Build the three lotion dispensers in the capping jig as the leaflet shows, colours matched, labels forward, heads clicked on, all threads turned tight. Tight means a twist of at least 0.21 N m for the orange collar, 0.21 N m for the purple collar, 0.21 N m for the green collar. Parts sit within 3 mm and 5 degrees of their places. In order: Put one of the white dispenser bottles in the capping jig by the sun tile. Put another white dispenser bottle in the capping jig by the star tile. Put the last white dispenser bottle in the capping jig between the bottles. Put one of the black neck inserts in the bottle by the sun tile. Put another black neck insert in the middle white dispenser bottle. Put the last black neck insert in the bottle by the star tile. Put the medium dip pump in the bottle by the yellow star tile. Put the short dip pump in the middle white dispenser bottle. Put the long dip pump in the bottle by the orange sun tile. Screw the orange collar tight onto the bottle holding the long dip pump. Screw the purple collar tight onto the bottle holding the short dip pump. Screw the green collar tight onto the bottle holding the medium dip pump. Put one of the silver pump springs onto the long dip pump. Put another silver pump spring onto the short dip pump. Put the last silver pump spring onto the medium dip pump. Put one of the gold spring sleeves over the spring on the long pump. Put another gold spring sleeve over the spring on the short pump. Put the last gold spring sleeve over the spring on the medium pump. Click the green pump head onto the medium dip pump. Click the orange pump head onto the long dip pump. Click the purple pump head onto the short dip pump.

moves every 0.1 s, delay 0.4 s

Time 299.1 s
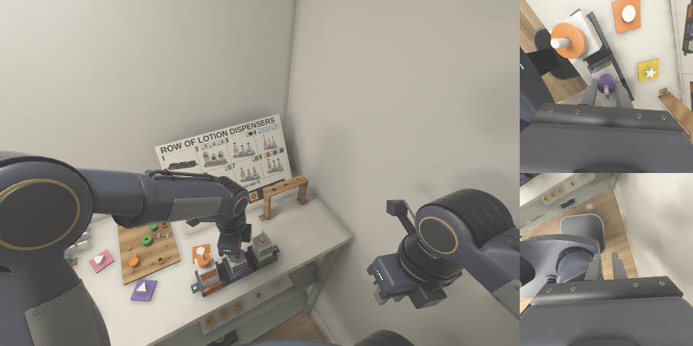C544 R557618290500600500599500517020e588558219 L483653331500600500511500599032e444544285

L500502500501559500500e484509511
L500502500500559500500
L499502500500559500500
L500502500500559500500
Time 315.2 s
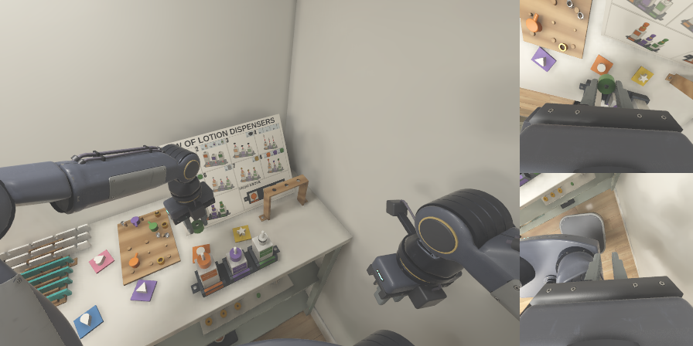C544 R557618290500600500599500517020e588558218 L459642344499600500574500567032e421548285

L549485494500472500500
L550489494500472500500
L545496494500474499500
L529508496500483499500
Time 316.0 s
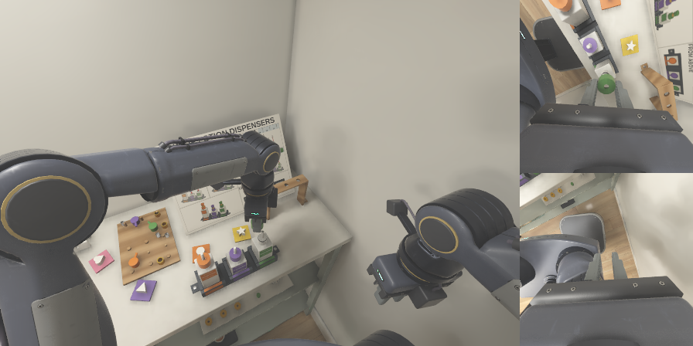C544 R557618290500600500599500517020e588558218 L498632340500600500508500600032e446546289

hold
hold
hold
hold
L498499499
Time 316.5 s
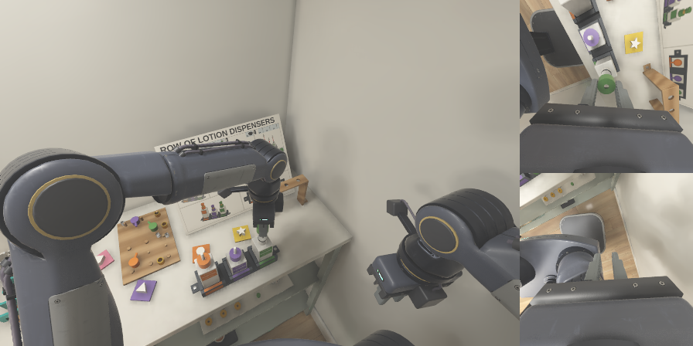C544 R557618290500600500599500517020e588558218 L501637339500600500501500600032e449547290

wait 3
L500507499
L501515498
L500517498
L500513499
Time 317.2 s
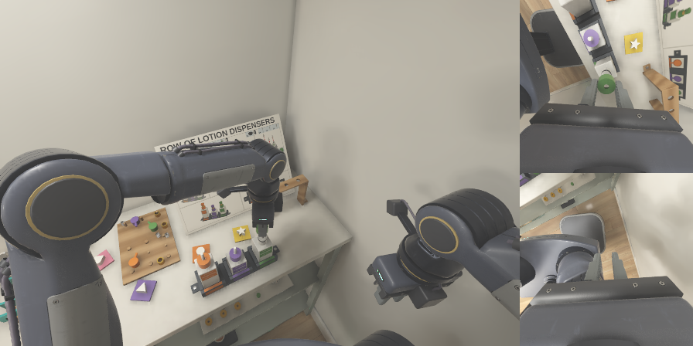C544 R557618290500600500599500517020e588558218 L501636339500600500501500600032e449547290

L499511499
L499511500
L498508500
L499506499
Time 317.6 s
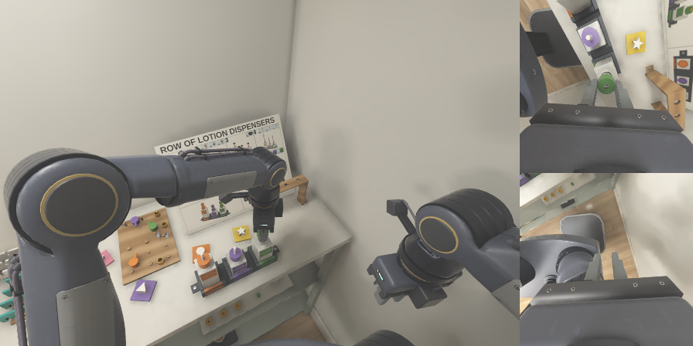C544 R557618290500600500599500517020e588558218 L502642339500600500501500600032e450548291

hold
hold
hold
L499501499
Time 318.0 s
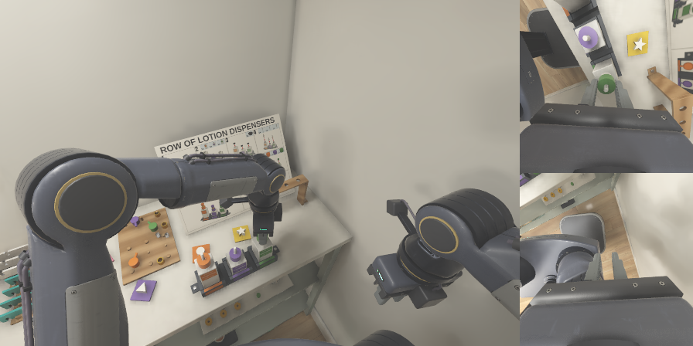C544 R557618290500600500599500517020e588558218 L501646339500600500501500600032e451550293

L499504499
L499505499
L499505499501502500500
L499503500501516500500
L499501499500533500500e489506509
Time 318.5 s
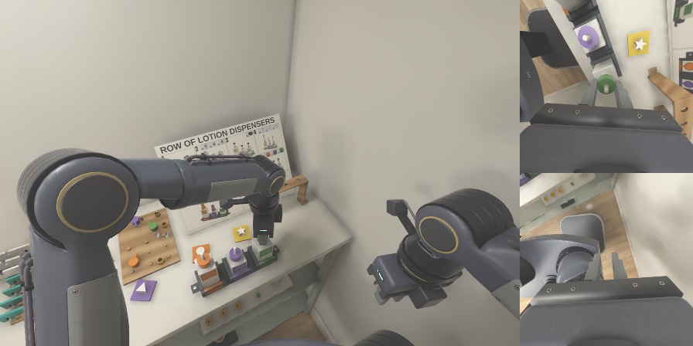C544 R557618290500600500599500517020e588558218 L501647339500600500501500600032e451550293

L499501499499547500500
L499501499500555500500
L499501499500558500500
L499501499500560500500
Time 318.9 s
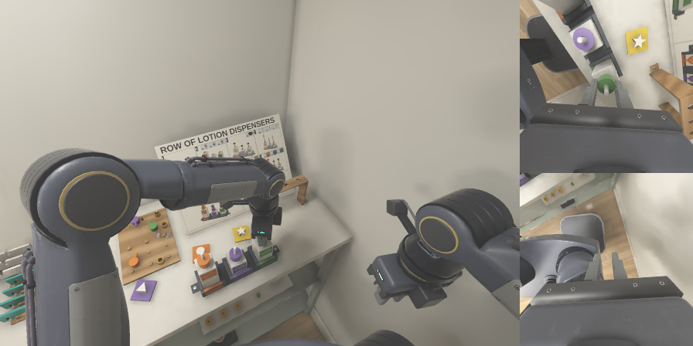C544 R557618290500600500599500517020e588558218 L501648339500600501509499600032e451550294

L499501499500560500500e486512513
L499501499500560500500
L500501500500559500500
L500501500500560500500
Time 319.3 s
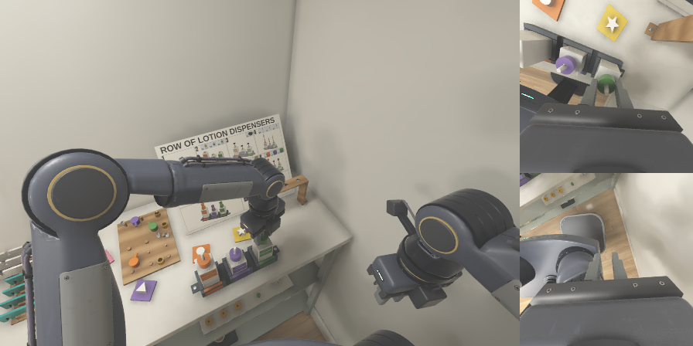C544 R557618290500600500599500517020e588558218 L501648339500600500580500561032e445553298

L500501500500560500500e488514512
L500501499500560500500
L500501499500559500500
L500501499500559499500e489515510
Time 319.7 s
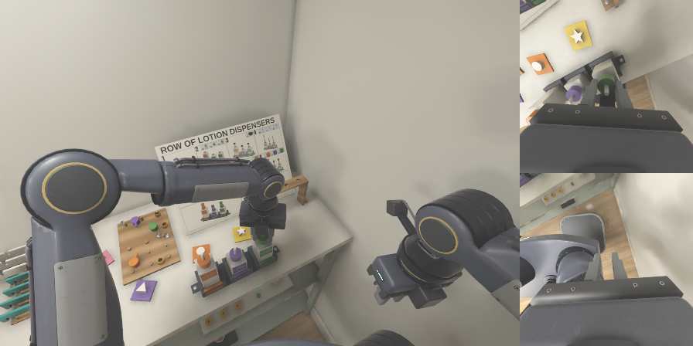C544 R557618290500600500599500517020e588558218 L501649339500600500598500481032e440558303

L500501499500560499500
L500501499500560499500
L501501499500560500500e491517511
L501501499500560500500
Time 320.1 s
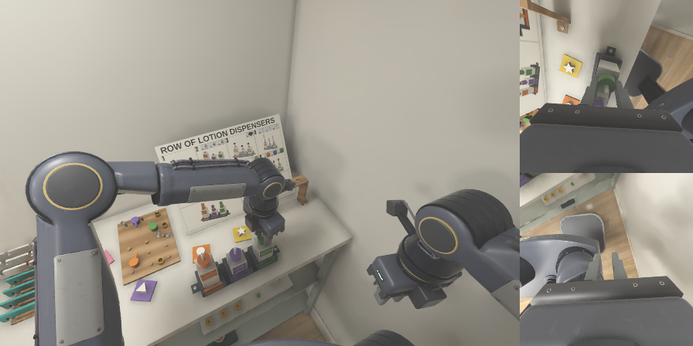C544 R557618290500600500599500517020e588558218 L501649339499600500560500420032e436563307

L501501499500560499500
L500501499500560499500
L500501498500559499500e493517509
L500501498500560500500
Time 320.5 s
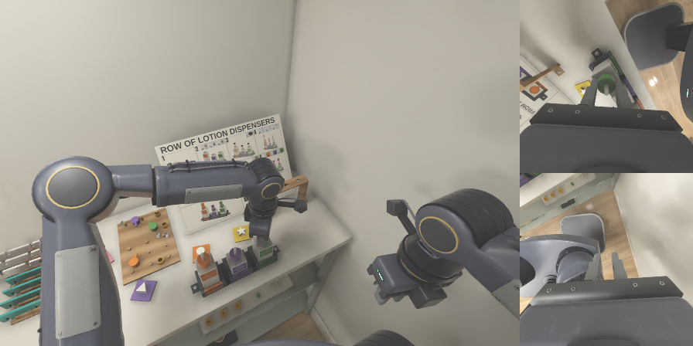C544 R557618290500600500599500517020e588558218 L501649339499600500470500404032e432569311

L500501498499560500500
L500501498499559500500e495518508
L500501498499560500500
L500500498499559500500
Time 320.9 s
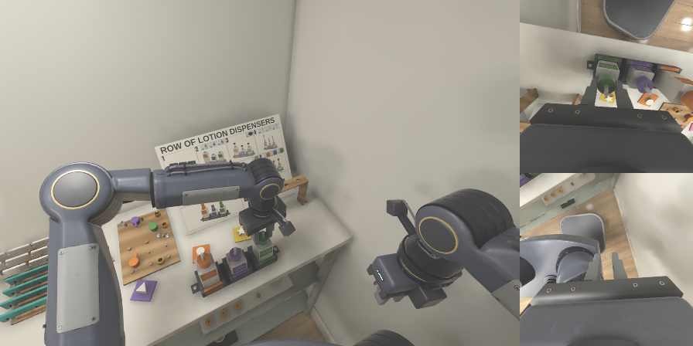C544 R557618290500600500599500517020e588558218 L501649340500600501414500449032e429575314

L500500498499553500500e496515506
L499500498500543500510
L499500498500527499500
hold
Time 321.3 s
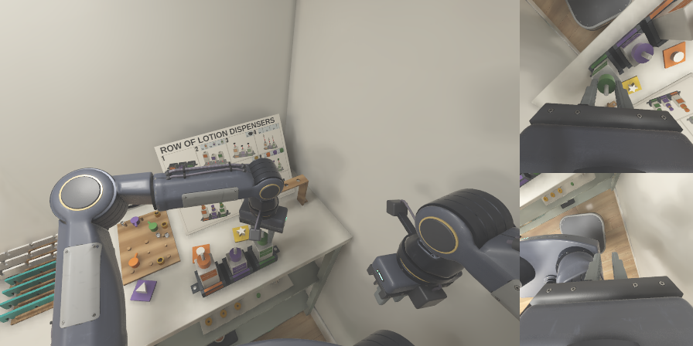C544 R557618290500600500599500517020e588558218 L501649339499600501409499541032e427581317

L500500499499501500500
L500500499
hold
L499499499500497500500
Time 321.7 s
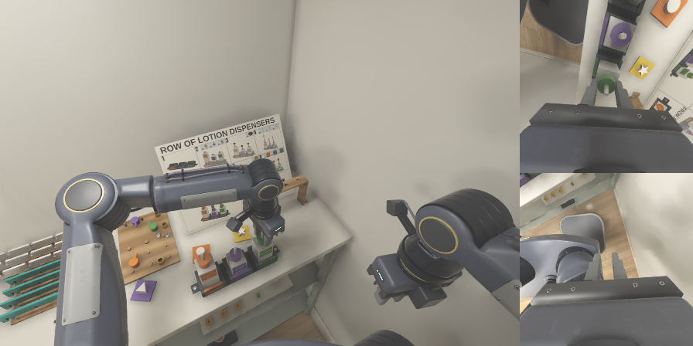C544 R557618290500600500599500517020e588558218 L501649339500600501440499580033e426586319

L499499499500484500500
L500499499500468500500
L500499499501455500500e502490496
L499499499501447500500
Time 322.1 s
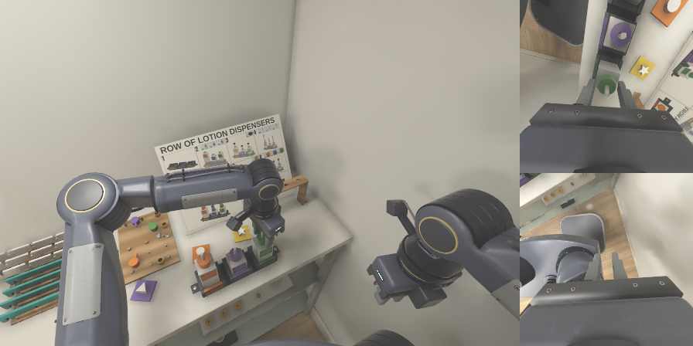C544 R557618290500600500599500517020e588558218 L501649339500600500440500580042e426586319

L499500498500444500500
L500499499500442500500e503487494
L500499499500442500500
L499499499500443500500
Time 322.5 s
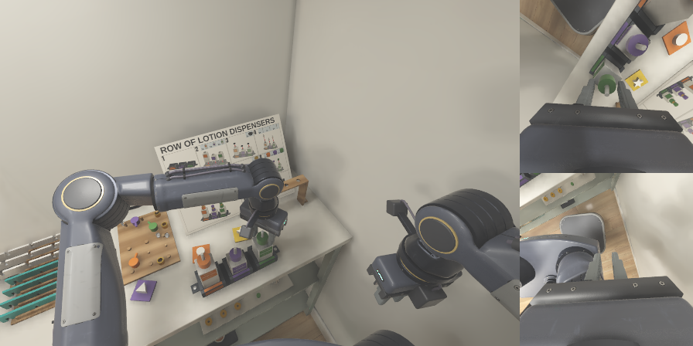C544 R557618290500600500599500517020e588558218 L502649339500600500413500550042e427583318

L499499499501442500500e504485493
L499499499501443500500
L500500499500443500500
L499499499500443500500
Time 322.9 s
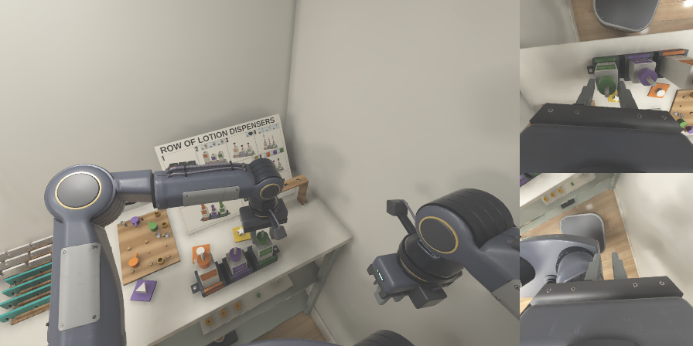C544 R557618290500600500599500517020e588558218 L502649339500600500408500462042e428577315

L500499499500443500500e506488492
L499499499500443500500
L499500499500443500500
L499499499501442500500
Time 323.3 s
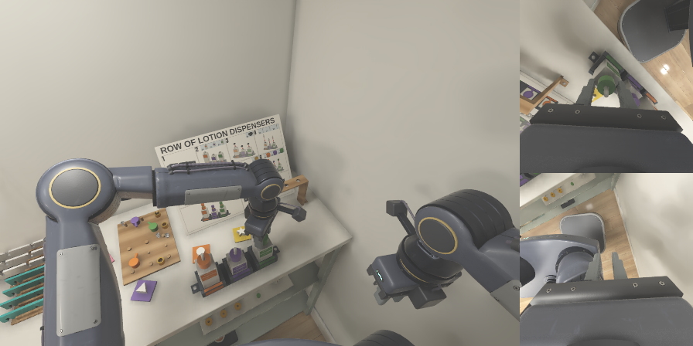C544 R557618290500600500599500517020e588558218 L502650339500600500465500406042e431571312

L500499498501443500500e508488492
L500499499500443500500
L499500499500442499500
L499499500500443499500
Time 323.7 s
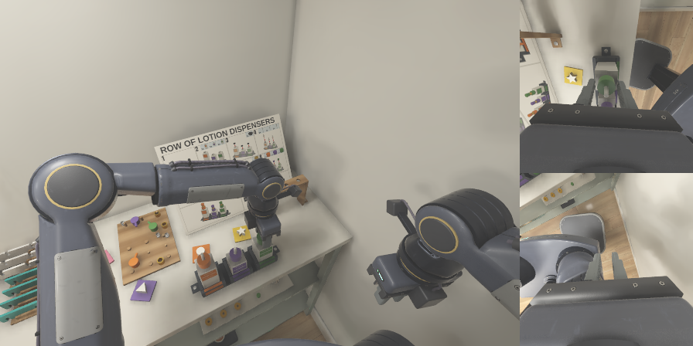C544 R557618290500600500599500517020e588558218 L501649339500600500546500411042e434565308

L499499499500443500500
L500499499500444500500
L500499499500449500500e510492492
L499499499500458500460
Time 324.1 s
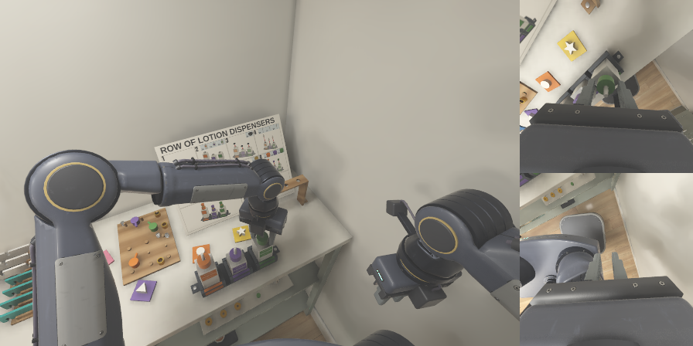C544 R557618290500600500599500517020e588558218 L501649339500600500596500473042e438560305

R499499499 L499499499500475500460
L499499499501491500460
L499500499500499500467
hold
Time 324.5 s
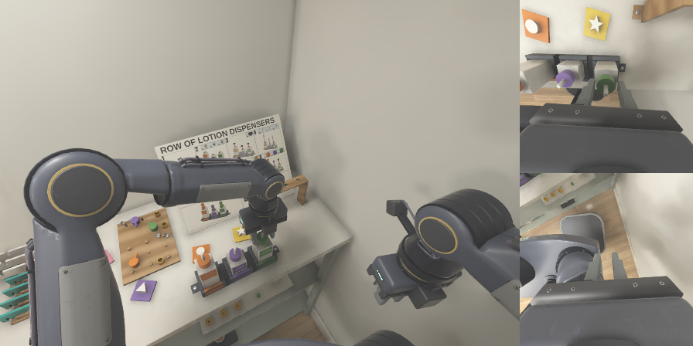C544 R557618290500600500599500517020e588558218 L502649339500600500592500539042e443556301

hold
hold
hold
L499500499500517500500
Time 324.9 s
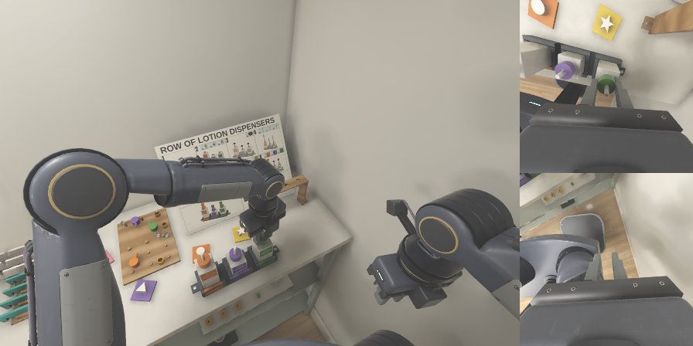C544 R557618290500600500599500517020e588558218 L501649339500600500581500559032e444555300

L499500499500535500500
L499500499500549500500
L499500499500557500500e486512511
L500500499500560500500
L500500499500562500500
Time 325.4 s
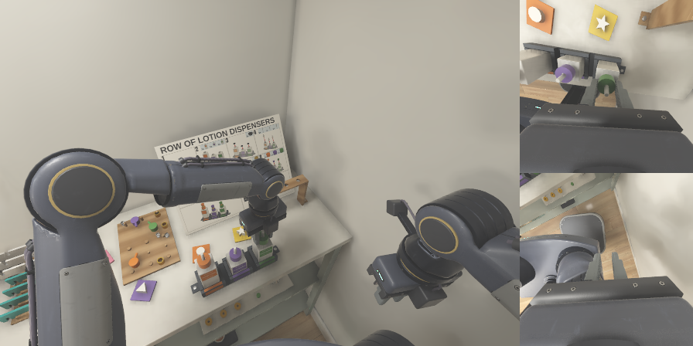C544 R557618290500600500599500517020e588558218 L501649339500600500589500546032e444555300

L500500499500562500500
L500500499500560499500e487515511
L500500499500562499500
L500500499500563499500
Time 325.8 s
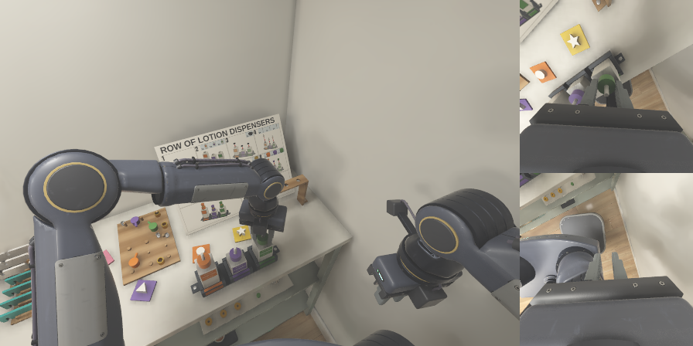C544 R557618290500600500599500517020e588558218 L501649339499600500594501467032e439559304

L500500499500561500500e490516510
L500500499500562500500
L500500499500562499500
L500500499499561499500
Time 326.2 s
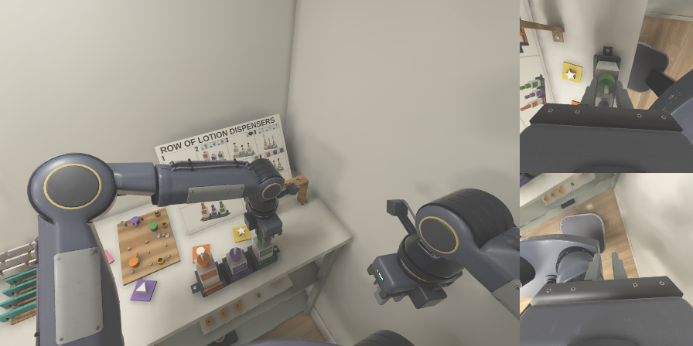C544 R557618290500600500599500517020e588558218 L501649339499600500536500407032e434565308

L500500499500561500500e493517510
L501500499500561500500
L500500498500554499500
L500500498499547499500
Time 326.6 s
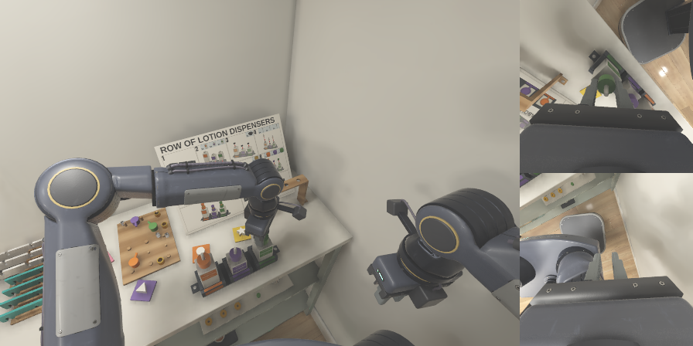C544 R557618290500600500599500517020e588558218 L501649339500600500451500413032e431571312

L500500498499539499500e496512505
L500500499500534500500
L500500498500526500500
L500500498500518500500
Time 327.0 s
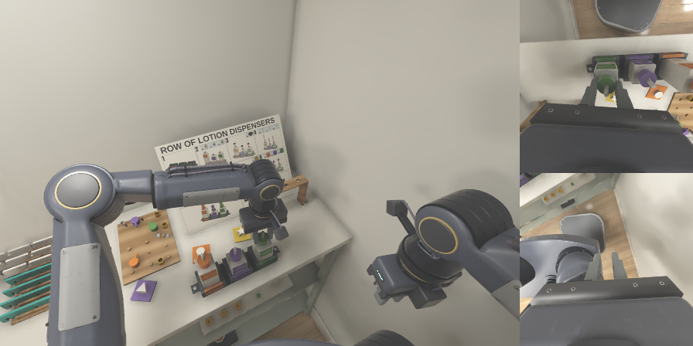C544 R557618290500600500599500517020e588558218 L501650339499600501406500467032e429577315

L500500499500511500500
hold
L500500499
hold
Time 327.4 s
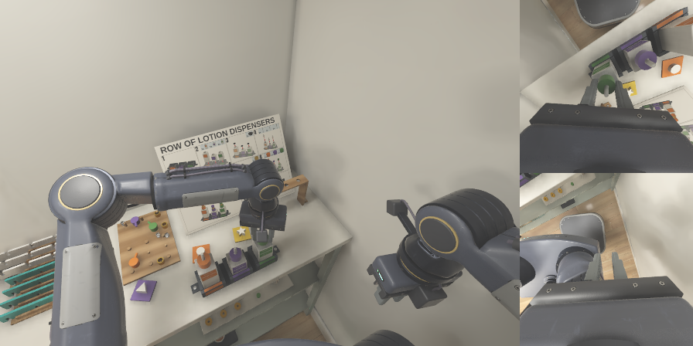C544 R557618290500600500599500517020e588558218 L501650339499600500401499514032e428580317

L500500499500502499511
hold
hold
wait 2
L499499499500501500500
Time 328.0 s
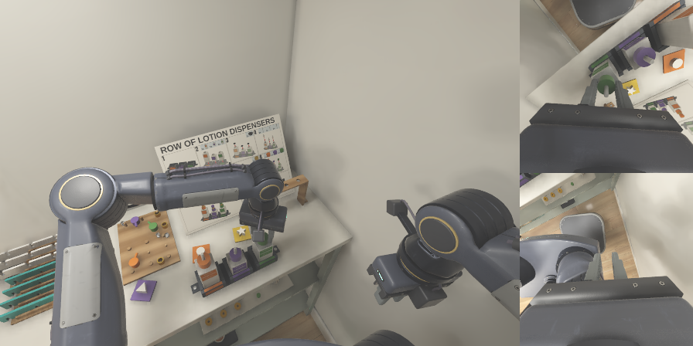C544 R557618290500600500599500517020e588558218 L501650339500600500403499522032e427581317

L499497499
L499486499
L499473499e499491495
L496458500500497500500e497485491
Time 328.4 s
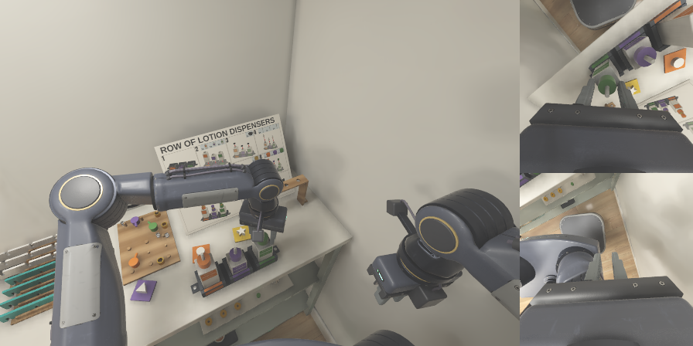C544 R557618290500600500599500517020e588558218 L502650339500600500403500523043e427581317

L489453501500492500476e494481487
L476462503500482500500e484480483
L463481505500472500500e474485482
L454497508500466500500
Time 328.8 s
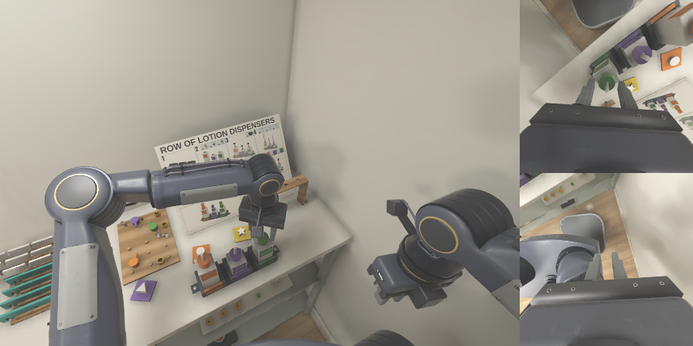C544 R557618290500600500599500517020e588558218 L501644339500600500403500524043e427579316

L453509508500465500500
L453514508500465500500
L454514507500466500500
L454513507500466500500e476498482
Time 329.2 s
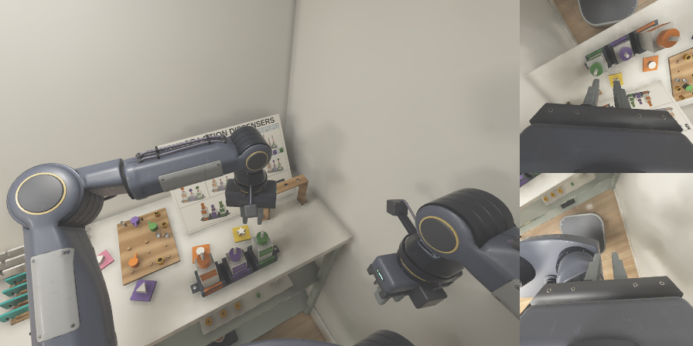C544 R557618290500600500599500517020e588558218 L492630341500600500400500500019e420572309

L454514508500465501500
L454514508500465500500
L453514508500465500500
L453513508500465500500
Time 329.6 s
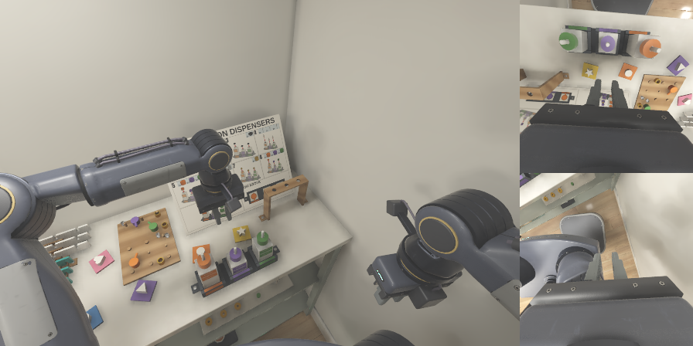C544 R557618290500600500599500517020e588558218 L475634344500600500410500456019e408569301

L455513508500466500500
L453514508500465500500e486502488
L454514508500465501500e487504490
L453515508500465501500
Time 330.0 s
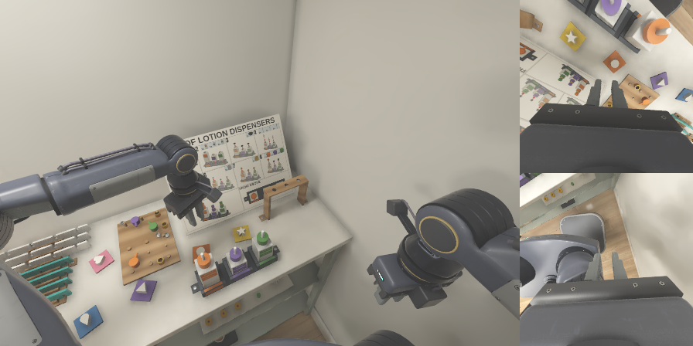C544 R557618290500600500599500517020e588558218 L454641349500600500448500415019e400567293

L454518508500466501500
L462528507501471500500
L470538505501477500500
L483536502500487500500
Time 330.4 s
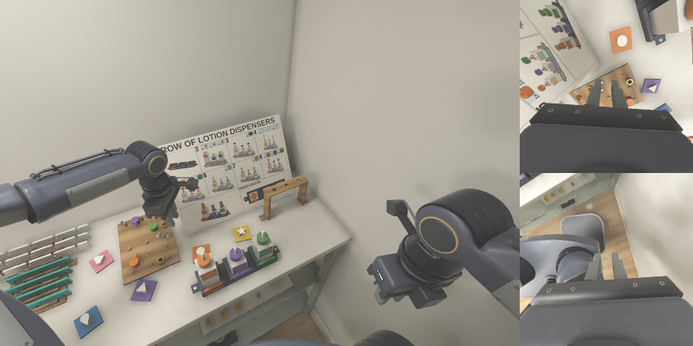C544 R557618290500600500599500517020e588558218 L435647352500600500495500400019e394568288

L494527501500495500500
L499514499
L500505499
hold
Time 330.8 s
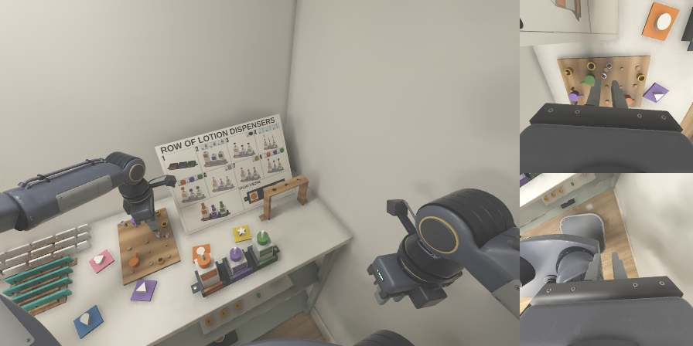C544 R557618290500600500599500517020e588558218 L419658355500600500537500407019e391571288

L501499499
hold
hold
L501499499
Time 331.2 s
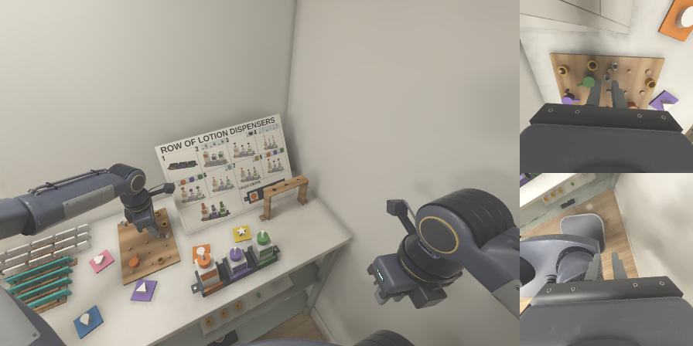C544 R557618290500600500599500517020e588558218 L417666356500600500541500409019e390575290

L502499499
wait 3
L500505499
L500511499
L500513498e496509504
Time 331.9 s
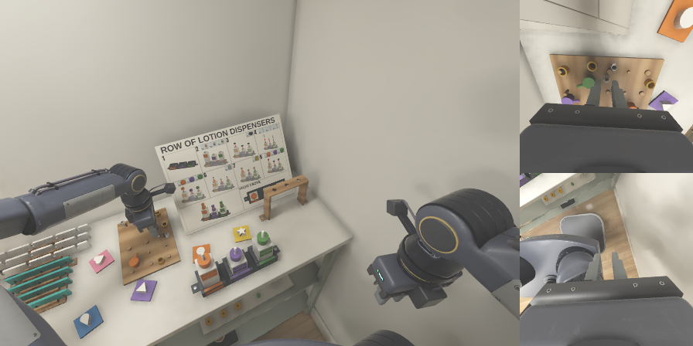C544 R557618290500600500599500517020e588558218 L417666356500600500541500409019e390575290

L499511498
L499507499
hold
hold
L501499499500500500491
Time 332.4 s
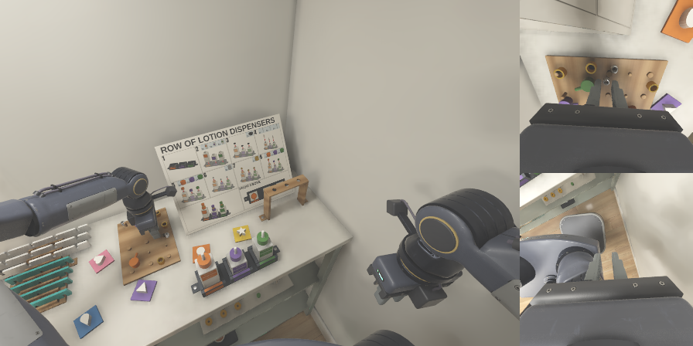C544 R557618290500600500599500517020e588558218 L417669356500600500541500409019e389577291

hold
L500499499
hold
hold
hold
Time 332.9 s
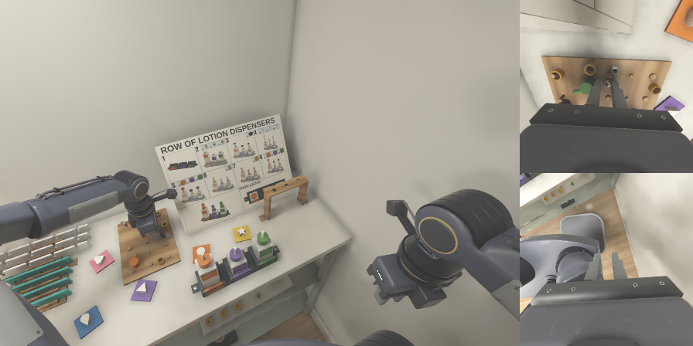C544 R557618290500600500599500517020e588558218 L417672356500600500541500409019e389578291

L500499499500500500497
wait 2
L501486499
L503471498500498500500
L509458493501495500500
L516452487500490500500
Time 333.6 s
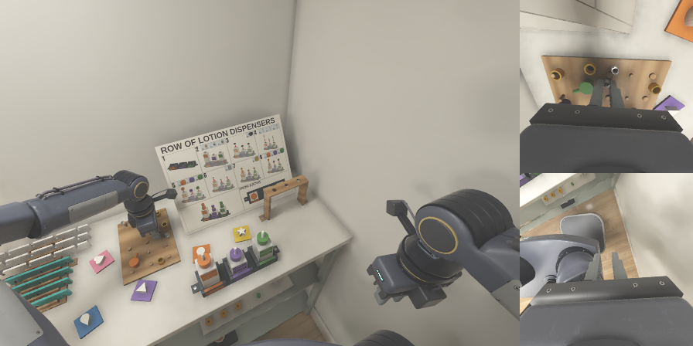C544 R557618290500600500599500517020e588558218 L417671355500600500541500409011e389578291

L526453480500485501500
L534462476500480500500e515472482
L539469472500477500500
L540473469499475500500
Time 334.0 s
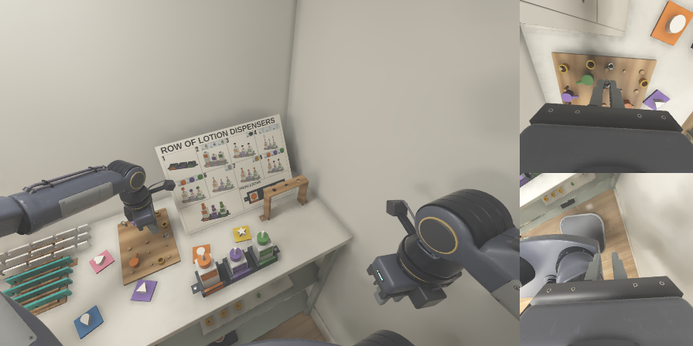C544 R557618290500600500599500517020e588558218 L419659354500600500546500411011e390572288

L541474469500475500500
L542474469500474499500
L542475469500474499500
L542475468499474499500
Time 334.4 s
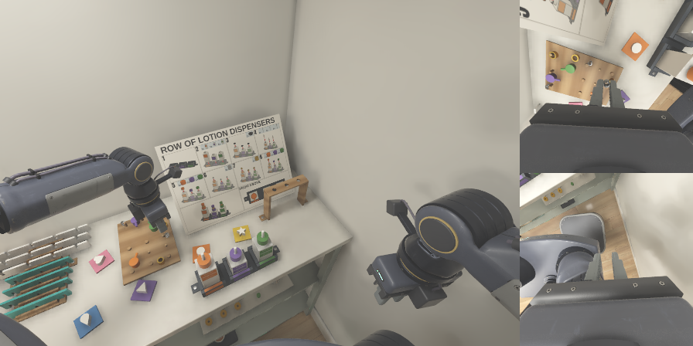C544 R557618290500600500599500517020e588558218 L433644344499600501569501428011e397559280

L542478468499474500500
L540484470500475500500
L527500480500483500500
L514513490500491499500
